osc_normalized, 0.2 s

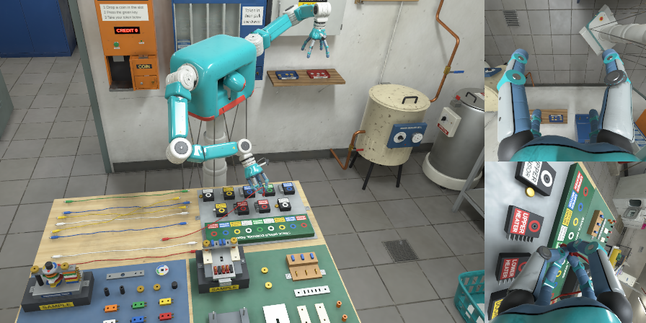R 489 -268 133, 68 -17 -71, 27 -84 46, 1, tips 0 -2 120, 12 0 121, 0 13 121, -6 0 123. L 328 425 533, 0 0 -100, 0 -100 0, 126, tips 0 73 123, 73 0 123, 0 -73 123, -73 0 123. Base. Camera 1132 -1393 1267, -45 66 -60, 81 59 4

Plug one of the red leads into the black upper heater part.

[0.016, 0.113, -0.230, -0.051, -0.020, 0.050, 1.00, 0.000, 0.007, -0.006, -0.003, 0.000, -0.006, 0.000, -0.006, -0.006, 0.005, 0.000, -0.009, 0.002, 0.000, -0.001, 0.000, 0.000, 0.000, -1.00, 0.000, 0.000, 0.000, 0.000, 0.000, 0.000, 0.000, 0.000, 0.000, 0.000, 0.000, 0.000, 0.000, 0.000, 0.000]
